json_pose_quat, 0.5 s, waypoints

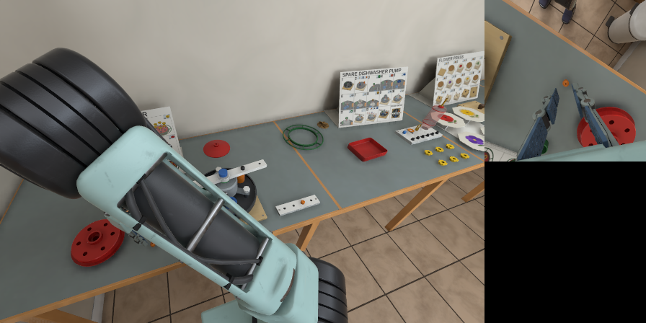R 386 309 78, 2 2 -100, -73 68 0, 31. Base. Camera -3 111 727, 67 -22 -71, -31 -95 0
{"arm": {"position": [0.386, 0.309, 0.078], "rotation": [0.013, -0.397, 0.918, 0.006], "gripper": 0.031}, "base": [0.000, 0.000, 0.000]}

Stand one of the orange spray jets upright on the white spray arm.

{"arm": {"position": [0.386, 0.309, 0.066], "rotation": [-0.004, -0.382, 0.924, -0.003]}, "base": [-0.001, 0.000, 0.000]}
